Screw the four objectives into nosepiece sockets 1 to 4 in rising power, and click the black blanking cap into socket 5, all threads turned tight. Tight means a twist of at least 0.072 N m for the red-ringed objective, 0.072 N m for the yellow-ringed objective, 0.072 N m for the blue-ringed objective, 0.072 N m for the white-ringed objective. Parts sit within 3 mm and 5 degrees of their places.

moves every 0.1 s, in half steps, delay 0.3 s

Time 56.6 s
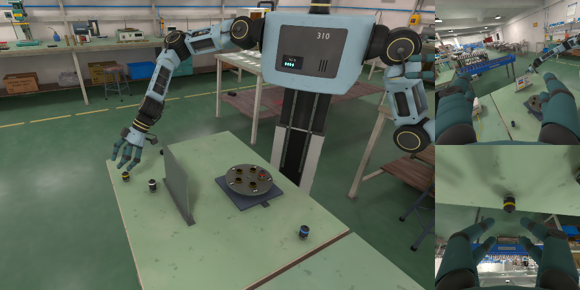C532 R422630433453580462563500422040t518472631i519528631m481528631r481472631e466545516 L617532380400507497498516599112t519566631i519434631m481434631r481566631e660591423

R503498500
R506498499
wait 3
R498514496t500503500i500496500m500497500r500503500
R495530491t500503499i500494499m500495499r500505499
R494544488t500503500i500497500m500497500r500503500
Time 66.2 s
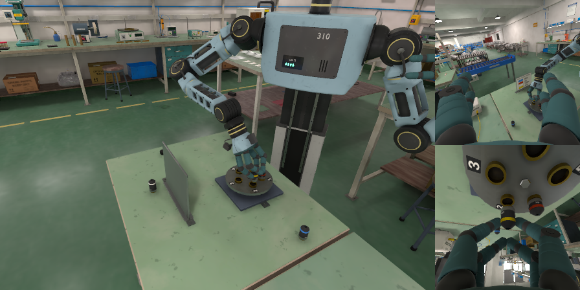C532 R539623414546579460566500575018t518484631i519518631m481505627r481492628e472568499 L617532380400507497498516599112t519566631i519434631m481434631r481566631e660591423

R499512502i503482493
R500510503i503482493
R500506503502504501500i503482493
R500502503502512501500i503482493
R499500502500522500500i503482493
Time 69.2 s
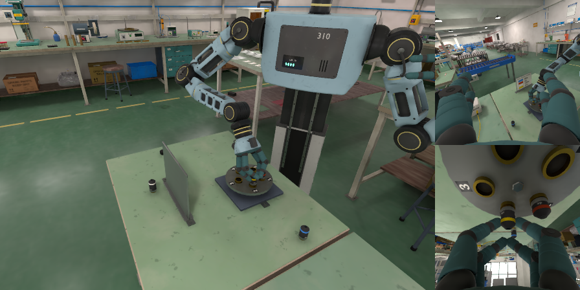C532 R538627413530580447587499548018t518484631i519518631m481505627r481493628e477574503 L617532380400507497498516599112t519566631i519434631m481434631r481566631e660591423

R506496502513420513500t501493500i500507500m500515503r500487503
R506494505512402517500t501496500i500502500m500513503r500489503
R508494506511390519500i500498500m500508502r500493502
R507494510507382520500t500501500m500505501
R507498513504380521500
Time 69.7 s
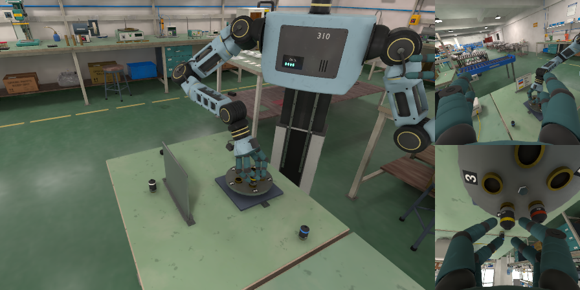C532 R539627414539585464568500573036t518475631i519527631m481516629r481483629e474571496 L617532380400507497498516599112t519566631i519434631m481434631r481566631e660591423

R505498514501380518500
R502500514498380519500r500499500
R496500515495378516500
R493500515493378512500
R492500514491378508500
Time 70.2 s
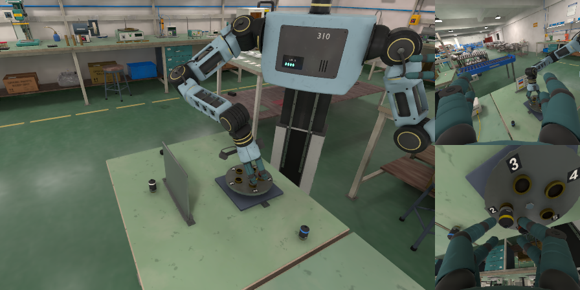C532 R540627417539592505487500599034t519475631i519525631m481524631r481476631e475569477 L617532380400507497498516599112t519566631i519434631m481434631r481566631e660591423

R490500513492378507500
R488500509492378504500
R485500506496378502500
R485500503497378500500
R484500501498378499500
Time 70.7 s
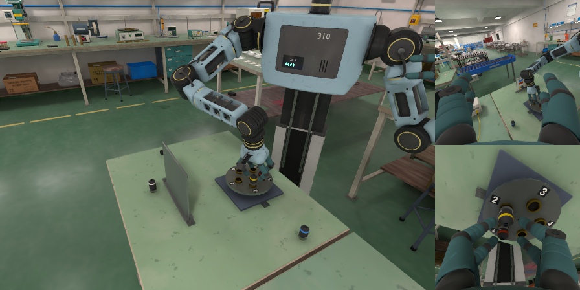C532 R539627420514596526412500548034t519475631i519525631m481525631r481475631e480565462 L618532380400507497498516599112t519566631i519434631m481434631r481566631e660591423

R487498497498378499500
R486498495500378500500
R488498493500378500500
R490500493500378500500
R493500490500378500500
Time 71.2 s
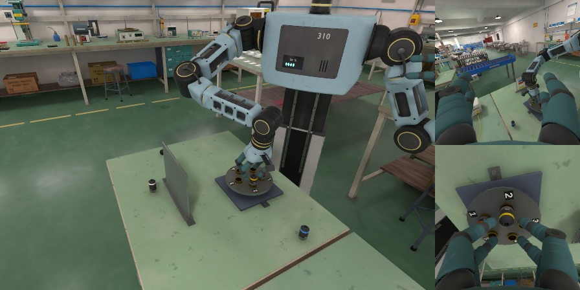C532 R535627420489596524409500457034t519475631i519525631m481525631r481475631e483560454 L618532380400507497498516599112t519566631i519434631m481434631r481566631e660591423

R496498489500378500500
R499498489500378500500
R500498490500380500500
R502500491500394500500
R503500492500414500500
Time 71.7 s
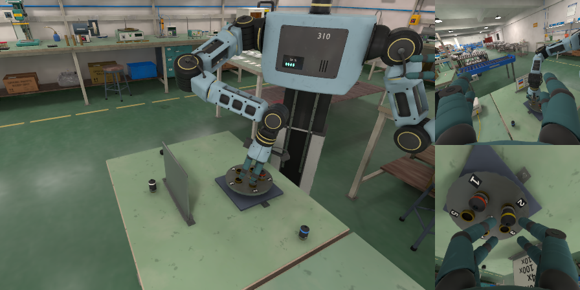C532 R533627417473596505481500402034t519475631i519525631m481525631r481475631e483553449 L618532380400507497498516599112t519566631i519434631m481434631r481566631e660591423

R502500497500442500500
R501498498500464500500
hold
hold
hold
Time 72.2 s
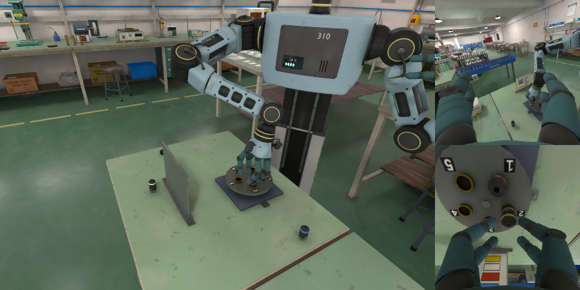C532 R533627414477596485554500416034t519475631i519525631m481525631r481475631e480546449 L618532380400507497498516599112t519566631i519434631m481434631r481566631e660591423

R502502501t500506500i500494500m500494500r500506500
R504504501500504500500t500502500i500498500m500498500r500502500
R504504501500508500500t500505498i500493498m500492498r500508498
R500502503500518500500t500506500i500495500m500495500r500505500
R498500506500538500500t500505500
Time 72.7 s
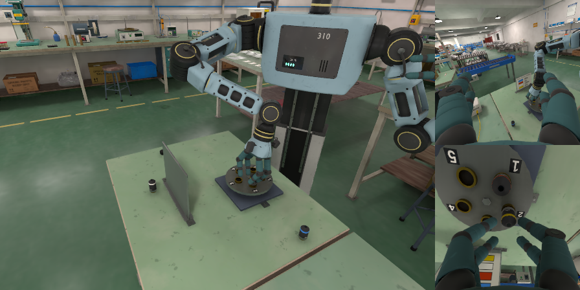C532 R533627414478596484560500420032t519476631i519524631m481524631r481476631e480545449 L618532380400507497498516599112t519566631i519434631m481434631r481566631e660591423

R495500509500564500500m500497501r500503501
R497500513500594500500t500501500i500501500m500499500
R498500516500616500500t500505498i500494498m500495498r500505498
R499500517500630500500t500509497i500487496m500489496r500511496e513546510
R501500518499634502500t500511496i500483494m500486494r500514494
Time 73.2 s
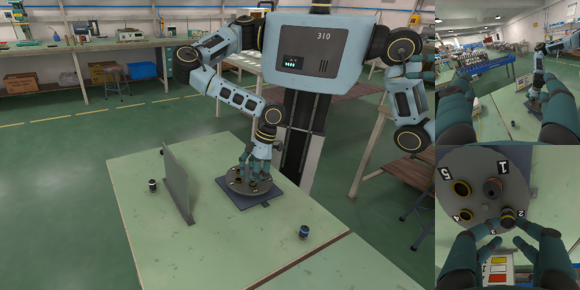C532 R533628414475596491535500406021t519482631i519519631m481517631r481483631e481548448 L618532380400507497498516599112t519566631i519434631m481434631r481566631e660591423

R507500518499636502500
R508500516499636502500t500511496i500483494m500493497r500507497
R512500514500636500500
R513498513500634500500
R515498509500634500500
